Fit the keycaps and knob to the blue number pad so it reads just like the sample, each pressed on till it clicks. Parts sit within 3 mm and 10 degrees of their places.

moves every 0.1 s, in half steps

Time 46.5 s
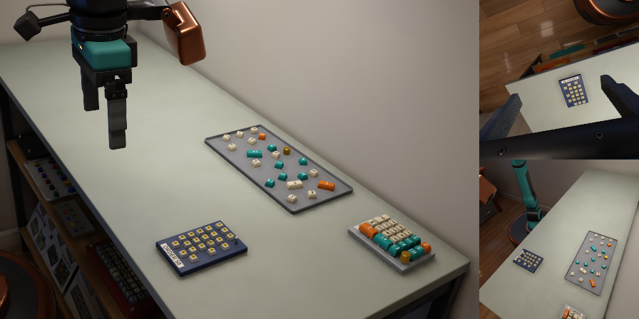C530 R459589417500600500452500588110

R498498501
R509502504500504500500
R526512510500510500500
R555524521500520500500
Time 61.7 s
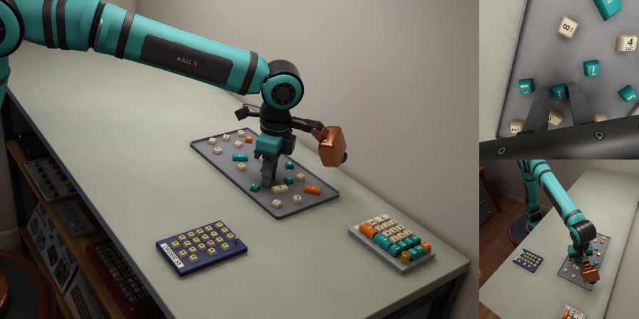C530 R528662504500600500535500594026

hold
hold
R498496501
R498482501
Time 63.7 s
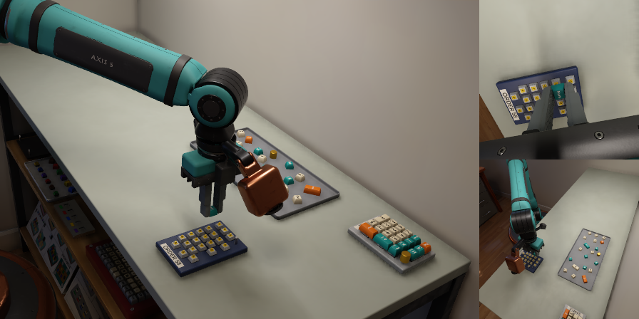C530 R498651456500600500582500557017

R490506491500504500500
R497500497
hold
hold
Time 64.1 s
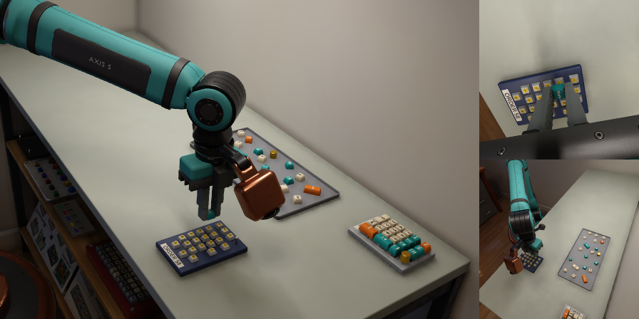C530 R497652455500600500583500556017

hold
R498506500
R499516498
R499524498
R499524498
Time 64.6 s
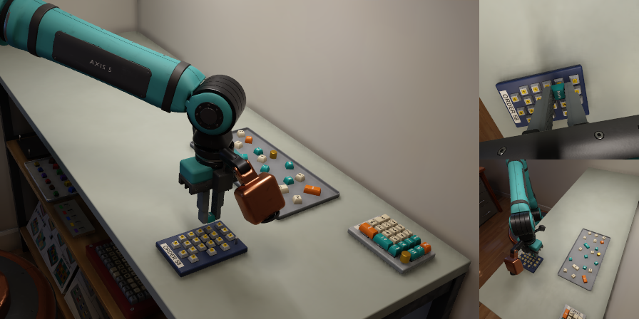C530 R497653454500600500583500556017

R498518500
R498512500
hold
hold
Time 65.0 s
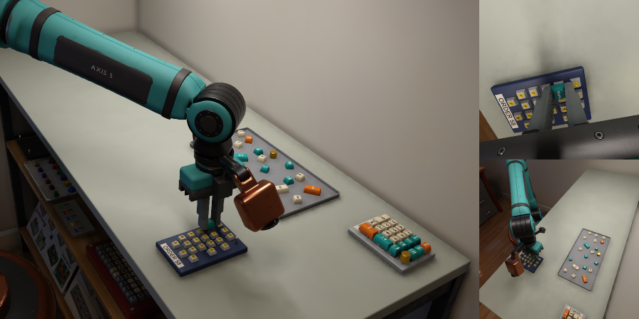C530 R497657454500600500583500556017

R498498501
hold
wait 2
R498496501500500500510
R498496501500500500505
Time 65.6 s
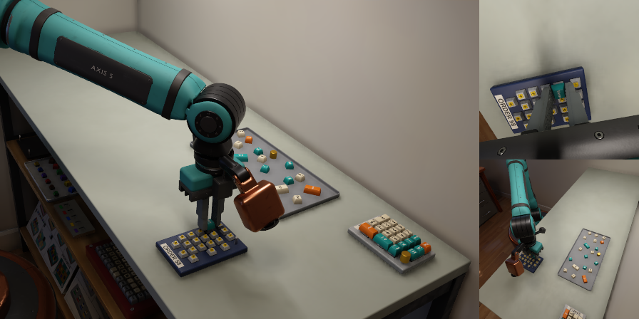C530 R497657454500600500583500556027

hold
R498486500
R498478500
R498476501
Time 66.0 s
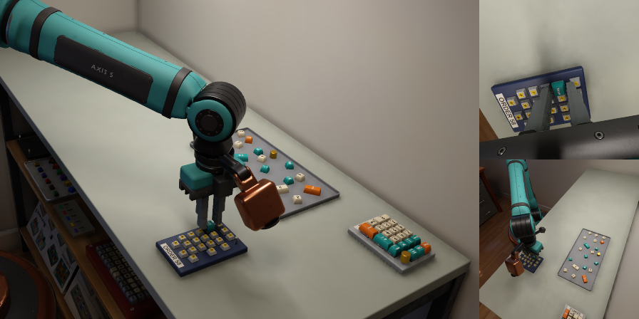C530 R498656454500600500583500556022

R495484503
hold
hold
R498496501500500500478
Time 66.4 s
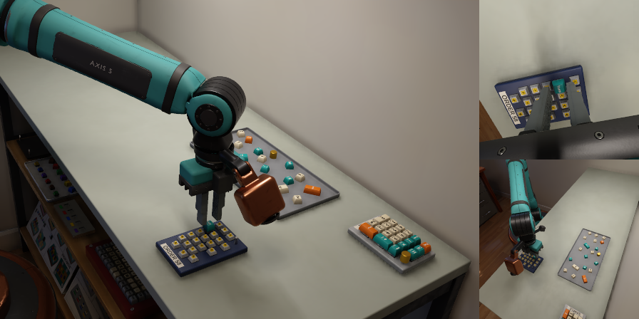C530 R497654454500600500583500556022

hold
hold
hold
R498500500
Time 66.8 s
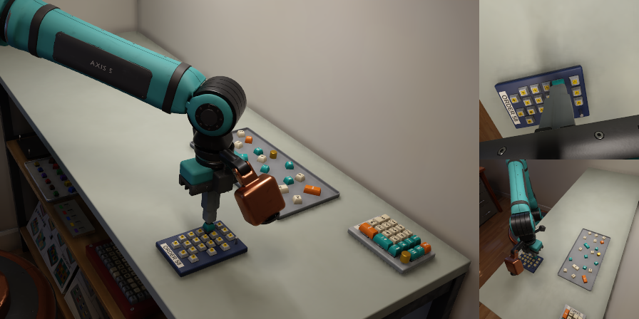C530 R497654455500600500583500556000

R498510500
R496522501
R496534501
R498538501
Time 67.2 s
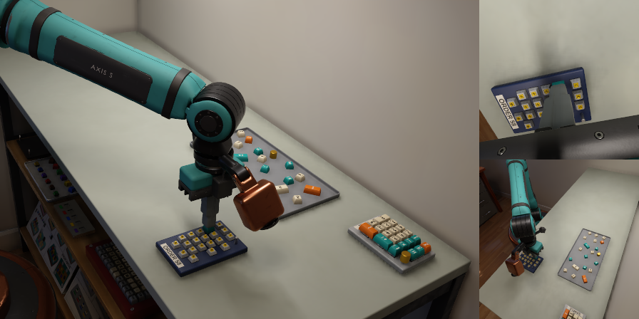C530 R497657454500600500583500556000

R498532501
hold
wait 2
R498500501
R500472502
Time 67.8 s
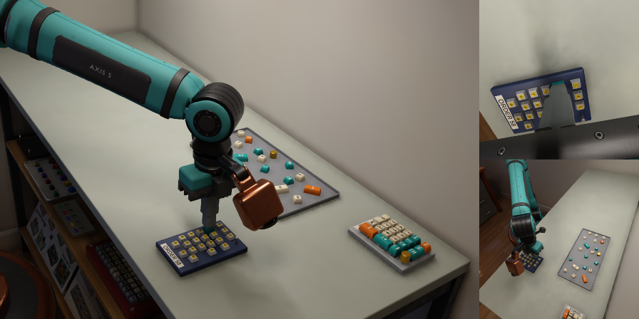C530 R497657454501600500583500556000

R512456511500504500500
R528448523500510500500
R552456543500518500500
R575468557500524500526
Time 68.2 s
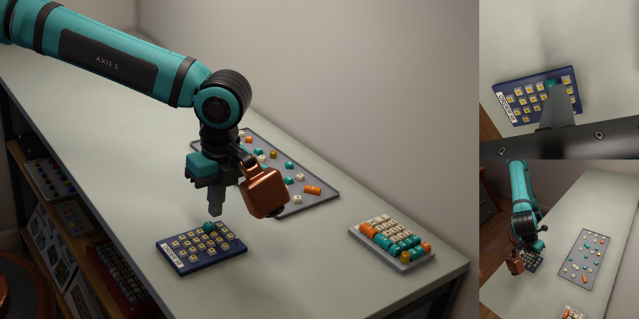C530 R501651457500600500585500553000

R598478572500530500500
R612484582500536498500
R621490588500538498500
R623496590500540498500
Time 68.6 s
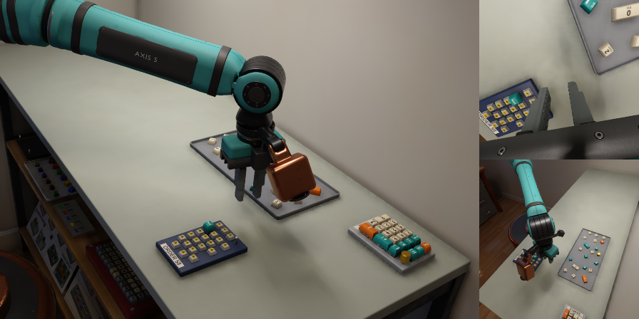C530 R518648469500600500593500537026

R617504587500536500500
R607510580500534500500
R587518566500528500500
R570526553500522498500
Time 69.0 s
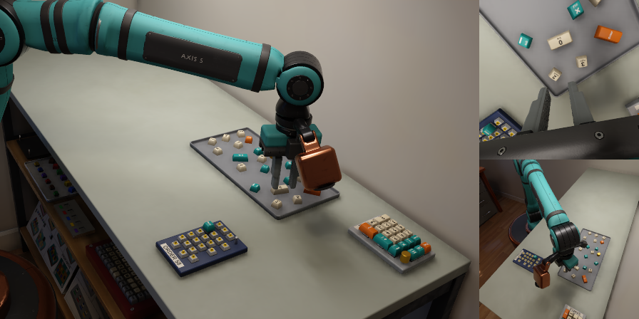C530 R535650482500600499598500518026

R549536538500516498500
R533540526500512498500
R517532514
hold
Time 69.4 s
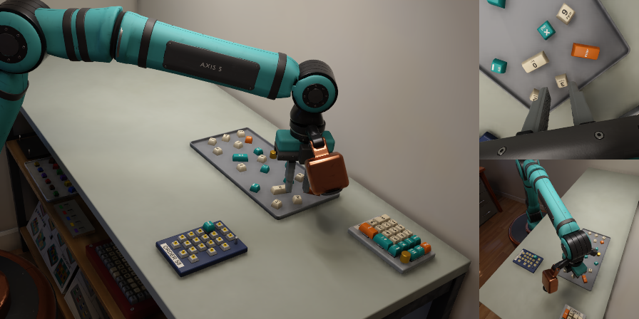C530 R542656487500600499599500510026

R501504502
hold
hold
hold
R498508501500492500500
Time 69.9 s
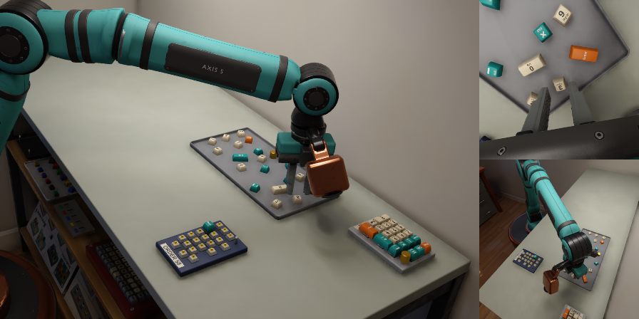C530 R543657487500600499599500510026

R500518502500484500500
R500526502500484500500
R500526502
R498518500
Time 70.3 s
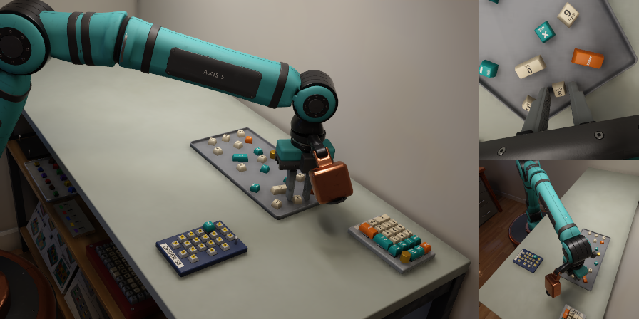C530 R543661487500600500598500517026

R498510500
hold
R498500501500500500474
hold
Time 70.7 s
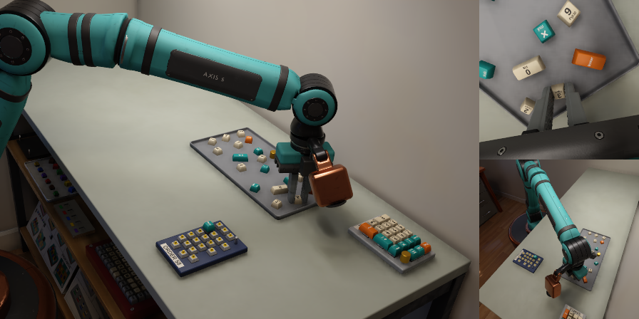C530 R543662487500600500598500518017

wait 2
R498494501
R498482501
R496466499500498500500
R486446489500486500500
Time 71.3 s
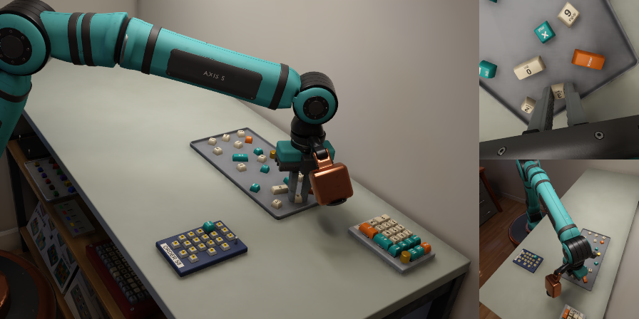C530 R543661487500600500598500518017

R472436477500472500500
R452436458500450500500
R434446441500432500500
R417458425500414500500
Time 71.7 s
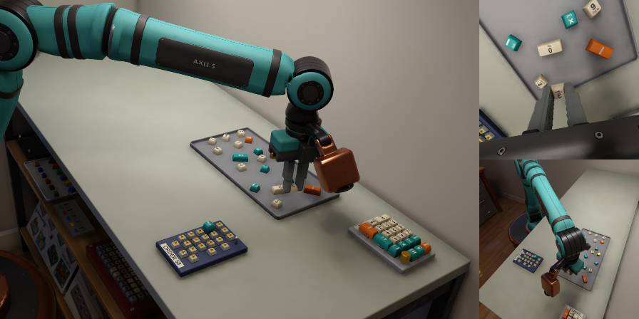C530 R538652482500600500592500539017

R405472416500402500500
R398482410500394500500
R396490408500390500500
R396494408500388500500
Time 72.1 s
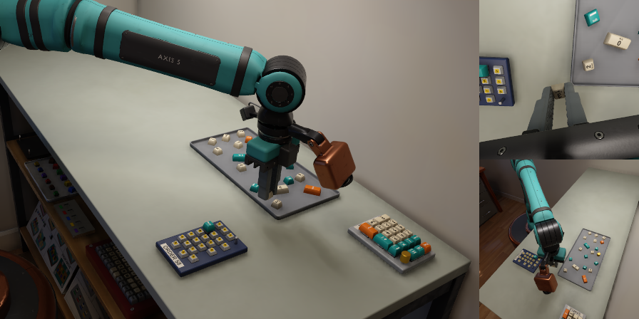C530 R523648468500600500558500581017

R396496408500388500500
R394498408500388500500
R396500408500390500500
R402502411500396500500
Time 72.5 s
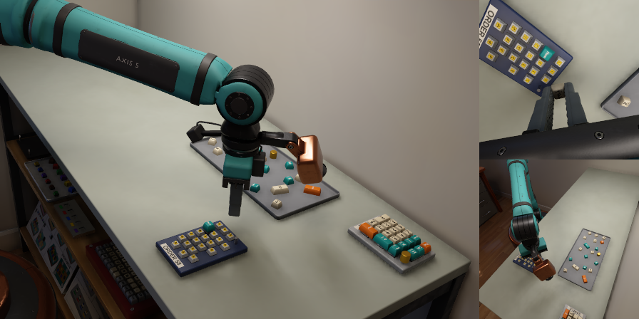C530 R509648455500600500509500600017

R410502419498406500500
R425506433498420500500
R440508449498436500500
R455512463500454502500
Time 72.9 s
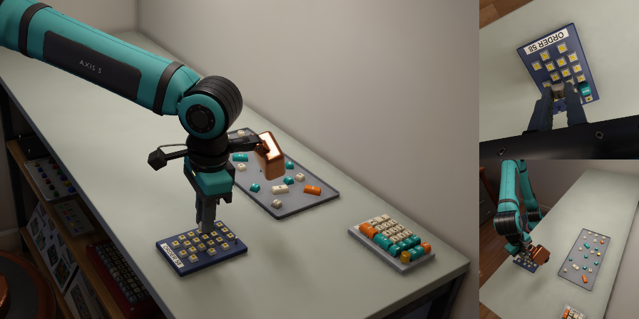C530 R495650442501600500456500590017

R469514474500468502500
R481510485
hold
hold
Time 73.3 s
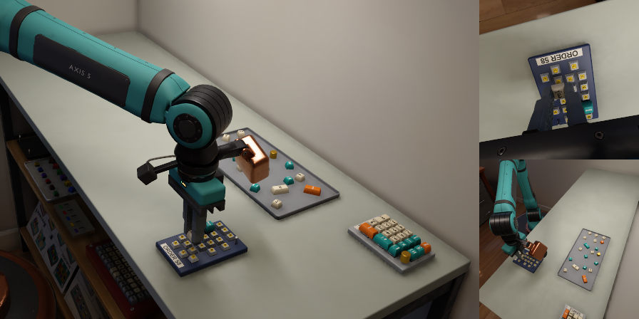C530 R491652439500600500444500583017

hold
hold
R498508500
R498518500
R498524500
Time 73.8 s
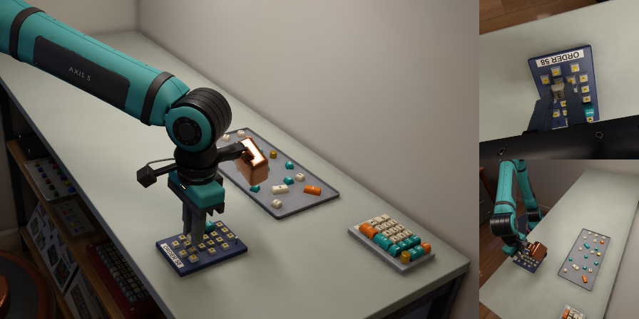C530 R491653438500600500444500583017

R498524501
R498518501
R498512501
hold
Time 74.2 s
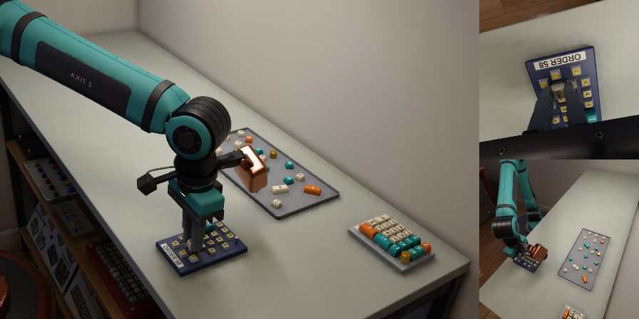C530 R491657439500600500444500583017

hold
hold
hold
R498496500500500500510
R498496500500500500505
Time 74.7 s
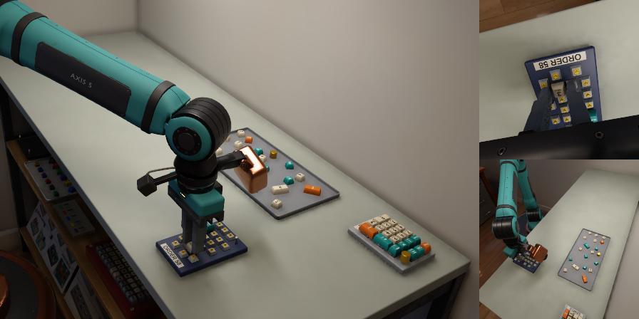C530 R491657438500600500444500583027

hold
hold
R498492501
R498482501
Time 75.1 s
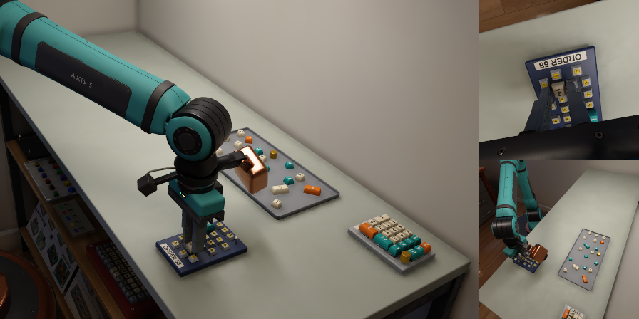C530 R491657438500600500444500583022

R498476501
hold
R496486499
R496494499
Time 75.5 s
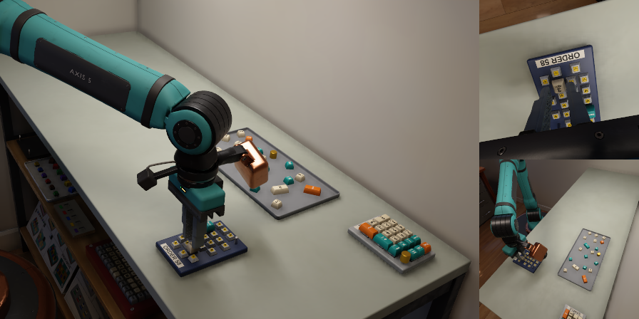C530 R491654438500600500444500583022

hold
hold
R498498501500500500478
hold
hold
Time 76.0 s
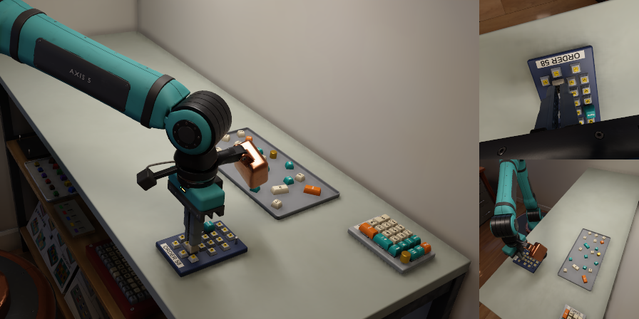C530 R491654438500600500444500583000

hold
R498504500
R498514500
R498526501
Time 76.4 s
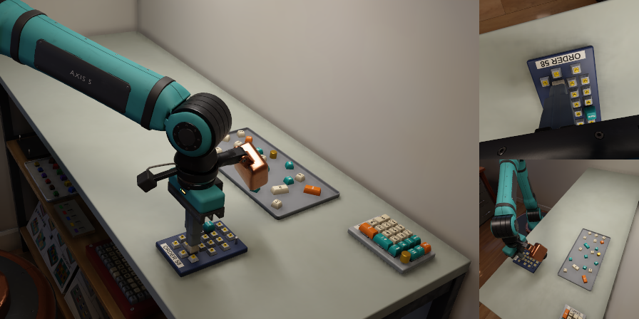C530 R491656438500600500444500583000

R498532501
R498528501
R498524501
hold
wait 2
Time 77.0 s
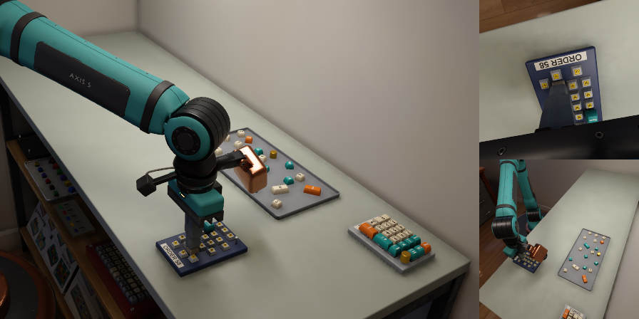C530 R491657438500600500444500583000

R498496501
R497470503500498500500
R499458520500490500500
R501450541500480498500
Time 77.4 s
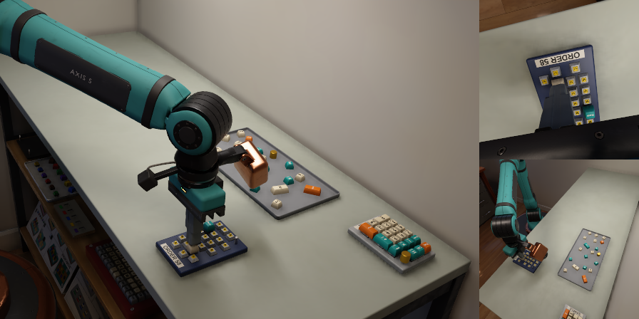C530 R491654439500600500442500581000

R502458572500464500500
R506468598500450500526
R508478625500438500500
R510484644500428500500
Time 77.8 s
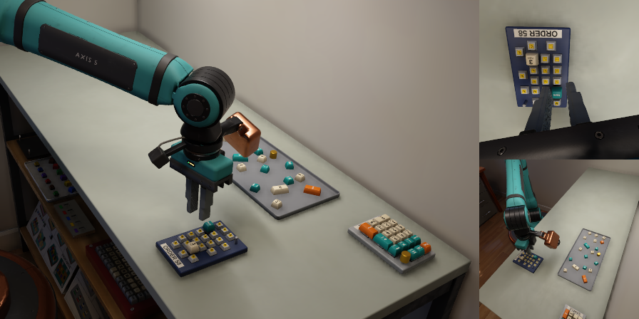C530 R492649455500600499422500563026

R511490657500422500500
R512494659502420500500
R512496661502420500500
R512496661502420500500
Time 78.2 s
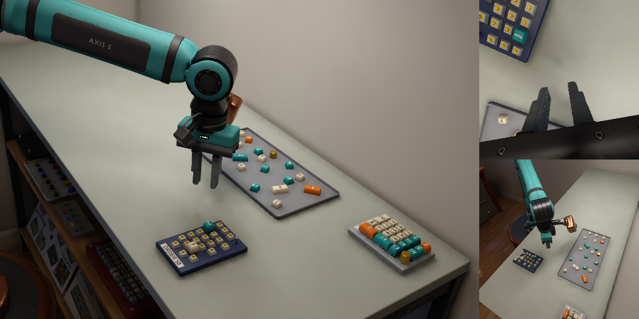C530 R494648479500600499403500525026

R512496661502418500500
R514498661502418500500
R514500661502418500500
R514502661502420499500
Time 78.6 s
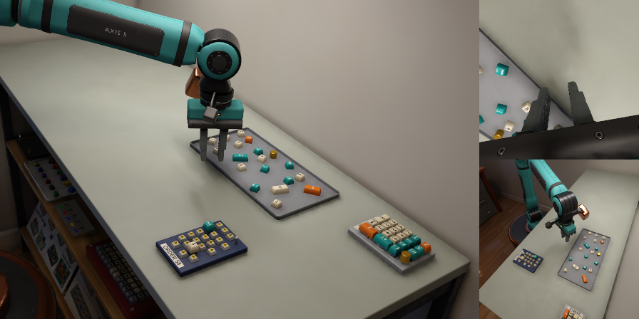C530 R497649504500600499402500480026

R512508653502426499500
R509514638502432500500
R508520615500444500500
R505526592500454500500
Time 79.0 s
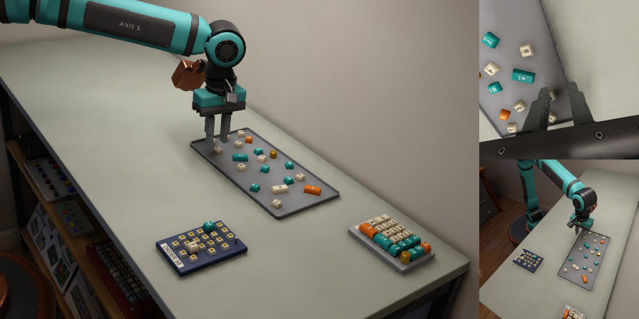C530 R498651525500600499415500447026

R503532566502466500500
R502536546502476500500
R500528527
R499516512
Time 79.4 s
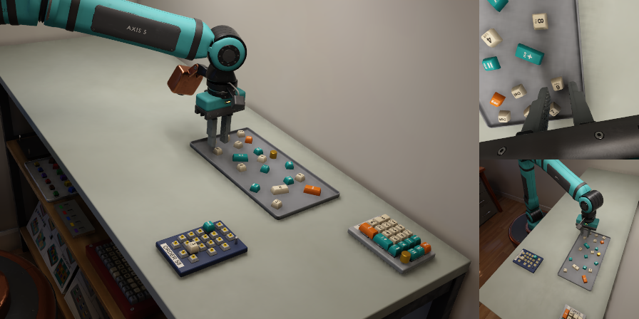C530 R499656533500600500423500436026

hold
hold
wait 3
R500508500500498500500
R502518500500494500500
